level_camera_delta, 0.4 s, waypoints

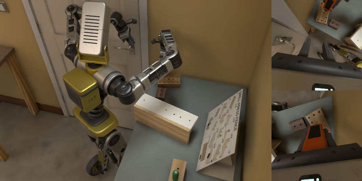R 123 1248 1429, 0 100 0, 31 0 95, 42. L -77 1130 1472, 42 91 -2, -4 -1 -100, 36. Base. Camera 1445, -4 73 69, 100 5 0

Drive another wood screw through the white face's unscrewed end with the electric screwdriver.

R499506500500500500490 B500500500
